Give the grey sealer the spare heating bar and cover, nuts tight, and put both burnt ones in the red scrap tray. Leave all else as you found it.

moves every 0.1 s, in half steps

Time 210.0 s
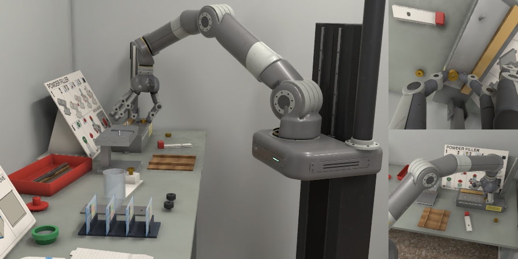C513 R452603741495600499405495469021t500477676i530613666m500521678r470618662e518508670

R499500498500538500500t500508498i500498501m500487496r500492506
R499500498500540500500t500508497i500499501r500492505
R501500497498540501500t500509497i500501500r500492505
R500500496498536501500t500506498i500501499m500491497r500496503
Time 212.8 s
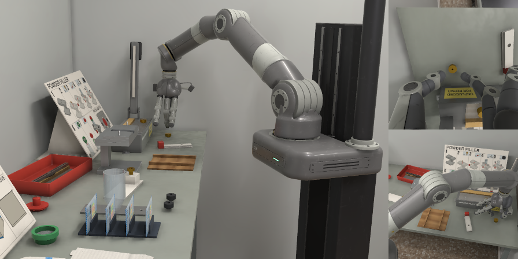C513 R476610758500600497489497401035t500470676i530622659m500528678r470625657e532511683

R498506501
hold
hold
R498518501t500501500m500499500
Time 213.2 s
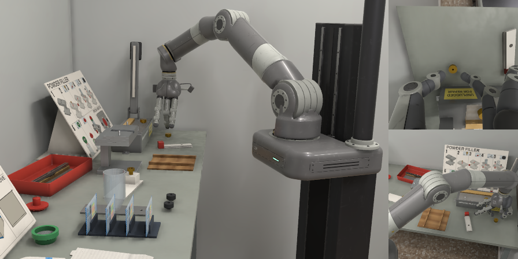C513 R476611758500600498489498401035t500470676i530622659m500528678r470625657e531512683

R498536501
R497538499
R499528498
R502522499
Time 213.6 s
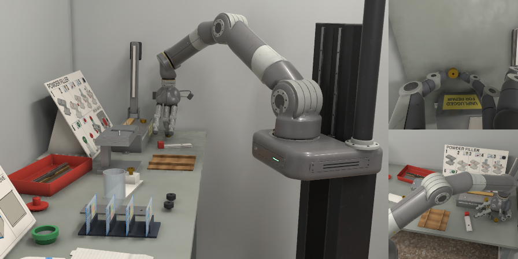C513 R475619758500600498489498401033t500471676i530622659m500527678r470625657e530515685

R502522499
hold
R500502500
Rt500505500i500502498m500495500
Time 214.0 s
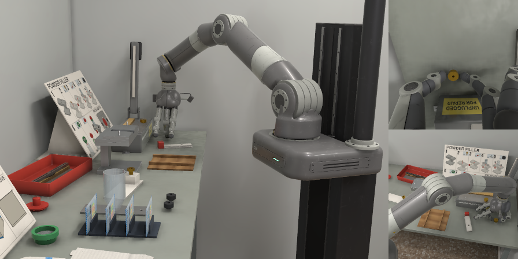C513 R476621758500600498489498401032t500471676i530622659m500527678r470625657e530516685

hold
Rt500505500m500495500
Rt500505500i500503497m500495500
Rt500508498i500502498m500488496r500497502
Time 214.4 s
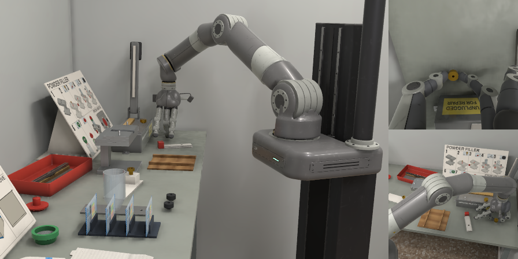C513 R476621758500600498489498401022t500476676i530621660m500521678r470625657e530516685

Rt500517494i500499501m500474489r500493506
Rt500521491i500495504m500468485r500493506
R500502500t500519492i500492506m500473487r500492506
R500504500t500518493i500492506m500475489r500492506
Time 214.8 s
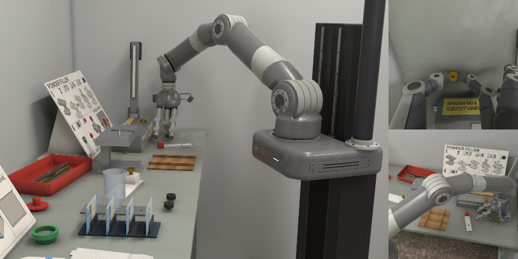C513 R476621758500600498489498401018t500478675i530616664m500519677r470617663e530516685

Rt500516494i500492506m500476490r500492506
Ri500492505r500492505
Rt500515494i500495503m500477490r500492505
Rt500515495r500492505
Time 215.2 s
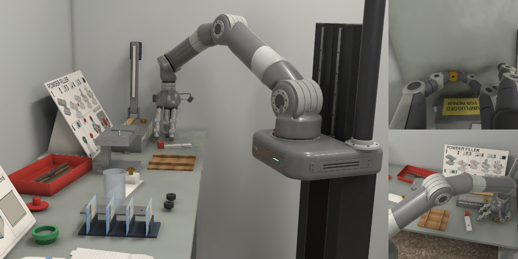C513 R476621758500600498489498401018t500478675i530606671m500519678r470606671e530516685

R499492498t500514495i500496502m500478491r500492505
R499476498i500495503r500492504
R499458489500496500500
R497448472500492500500t500514495i500496502m500479491
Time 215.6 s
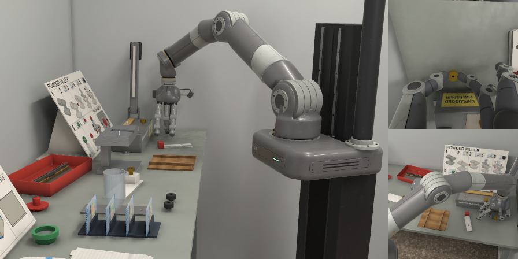C513 R475615756500600498491498400018t500478675i530602674m500519678r470597675e531513684

R487438451500492500500i500498501r500497501
R475426432498494501500t500513495m500479492
R463426418497496499500i500498501
R454440407497500499500
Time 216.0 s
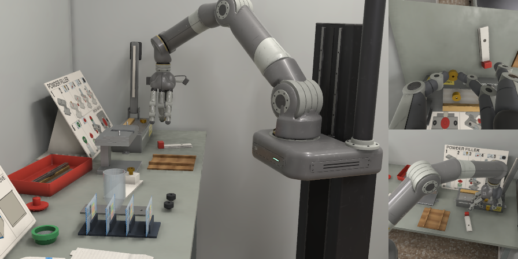C513 R470601743500600497495497400018t500478675i530600675m500519678r470595676e532500674

R443462399497504499500
R439482396497506499500
R438494399497506499500i500499500m500480492
R442498406497506499500
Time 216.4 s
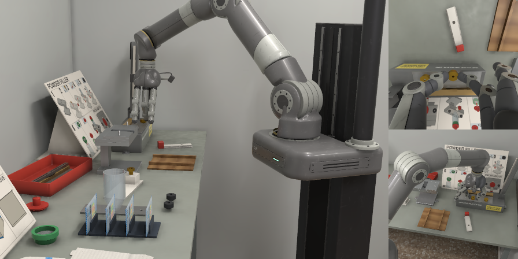C513 R456596718500600496491496401018t500478675i530597675m500519678r470595676e528493663

R454500425t500512496i500499500m500481492
R469506451498502501500i500498501
R483506475i500497501
hold
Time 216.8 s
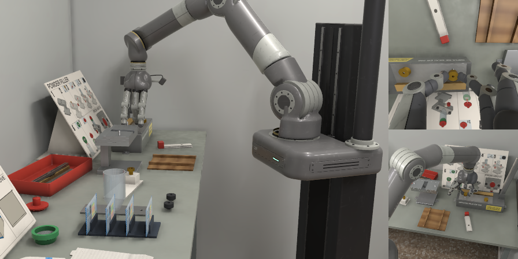C513 R450597708500600495489495401018t500478675i530595676m500519678r470595676e525492659

R499500498498500501500
hold
R500500500
R500504500
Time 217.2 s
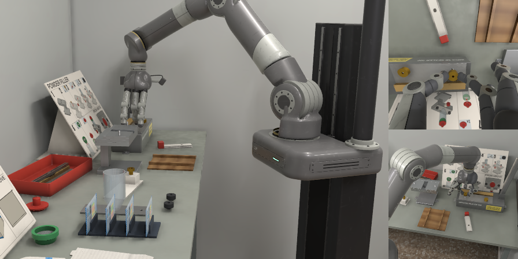C513 R450597708499600495489495401018t500478675i530594676m500519678r470595676e525492659

R502512499
R502516499
R500516500
R500512500
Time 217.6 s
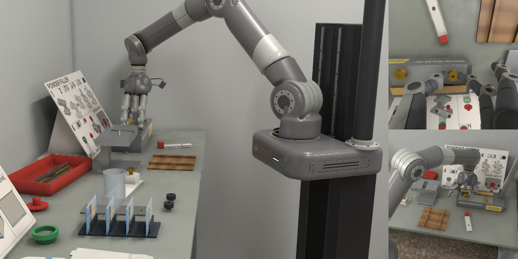C513 R450600708499600495489495401018t500478675i530594676m500519678r470595676e525493659

hold
hold
hold
R500504500
R500510500500502500500
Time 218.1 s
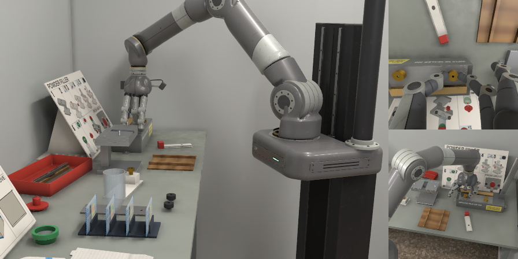C513 R450602708499600495489495401018t500478675i530594676m500519678r470595676e525494660

R500508500500508500500
R500502500500520500500
R500502500500554500500
R500502500500588500500
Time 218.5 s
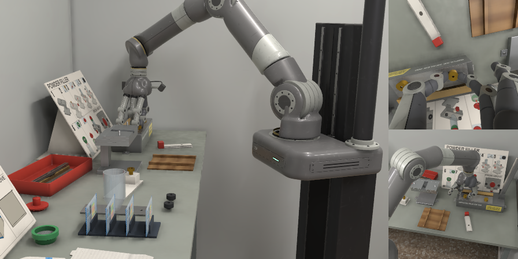C513 R450602708498600495459495409018t500478675i530594676m500519678r470595676e524493658

R500500500500600500500
R500500500500602500500
R500500500500604500500
R499502498500604500500
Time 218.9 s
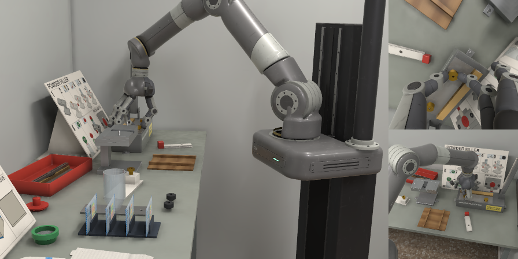C513 R450602708495600498410495456018t500478675i530594676m500519678r470595676e522491652

R499502498500602500500
R499500498500602500500m500482493
R500500500500570500500t500506498m500491497
R500498500500520500500t500499500m500500501
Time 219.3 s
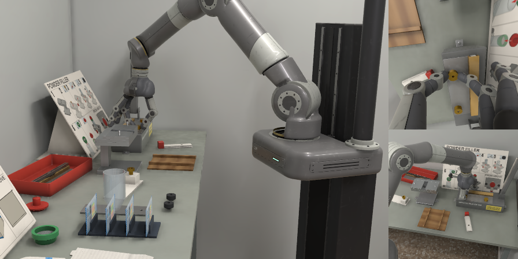C513 R450602708495600501403495524019t500478675i530594676m500520678r470595676e519491646

R500498500500496500500t500498500m500502500
R500498500500494500500t500497500m500503500
Rt500497500m500503499
Rt500495500i500510495m500505500r500510495
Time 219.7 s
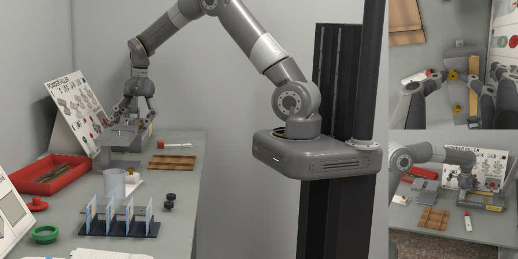C513 R450602708495600501402495522025t500474676i530594676m500523678r470595676e519491647

R500500500t500497500i500519489m500504500r500519489
Rt500498500i500520488r500520488
R500500500500484500500t500499500i500519487r500518488
R500500500500442500500i500513491m500501500r500511492
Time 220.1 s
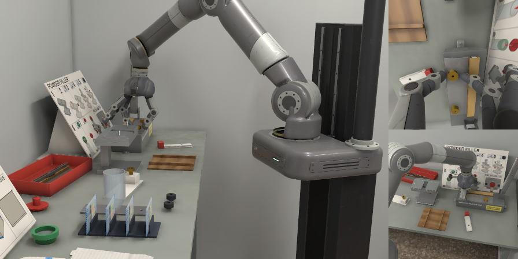C513 R450602708495600501401495510032t500471676i530618662m500526678r470618662e519491647

R500500500500410500500i500508494r500508494
R501500502500398500500i500504497
R501500502500398500500r500503497
R500500500500398500500i500502498r500501499
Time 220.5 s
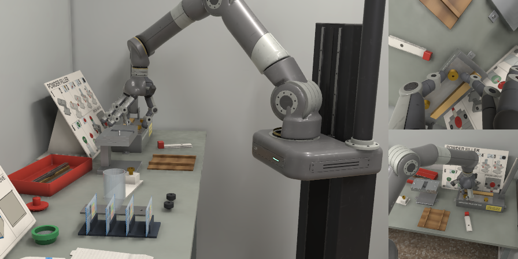C513 R450602708496600497422495437033t500471676i530623658m500527678r470624658e522491653

R498500501500396500500t500504500m500495500
R498502501500398500500t500505500
R498502501500404500500t500505500m500495500
R500502500500444500500t500503499i500502498m500495498
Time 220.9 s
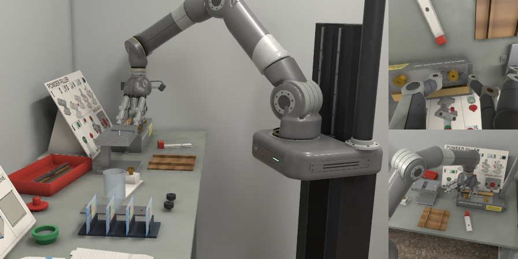C513 R449602708499600495484495401024t500475676i530622659m500522678r470625657e524494659

R500502500500496500500t500510496i500499500m500484494r500495504
R501500497500548500500t500515495i500495504m500477491r500493506
R502500499500586500500t500516494i500493506m500475490r500493506
R502498499500600500500i500494505r500492506
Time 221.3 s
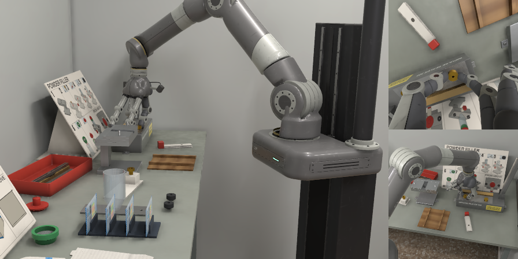C513 R450602708497600496444495417018t500478675i530614666m500519677r470618663e524493657

R502498499500602500500t500513495i500495503m500479491r500492506
R502498499500604500500t500512496i500495503m500481493r500492506
R502498499500604500500t500511496m500483493r500492505
R501498497500602500500i500502499m500483494r500492505
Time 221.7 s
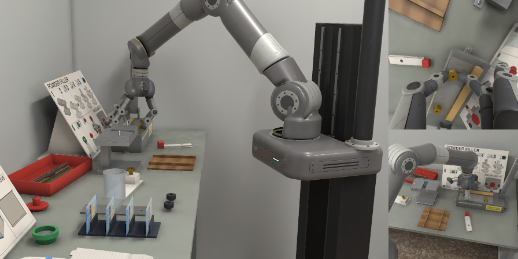C513 R450602708495600499402495483019t500478675i530604673m500519677r470608670e521491651

R499500498500602500500t500510497m500484494r500493504
R499498498500576500500t500505498i500503498m500492497r500499501
R499496498500526500500t500501500i500499501m500499500r500504498
R500496500500472500500t500499500m500502500r500505497
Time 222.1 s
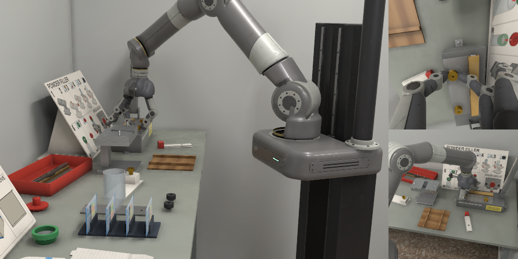C513 R450602708495600501402495521021t500476675i530605673m500520678r470607671e518491646

R500496500500426500500t500498500m500503500
R500498500500402500500t500497499m500503499
R501500502500396500500i500501499m500503500r500502499
R500500500500396500500t500498500i500502498m500503500r500502499
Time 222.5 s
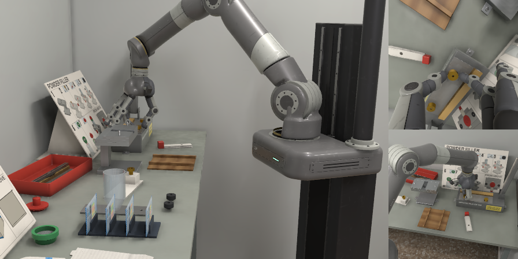C513 R450602708496600497413495450027t500473675i530604673m500524677r470610669e522491652

R500500500500398500500i500510493r500507495
R500500500500398500500t500503501i500520485m500497501r500514488
R498502501500398500500r500513489
R498502501500408500500t500504500i500511491m500496500
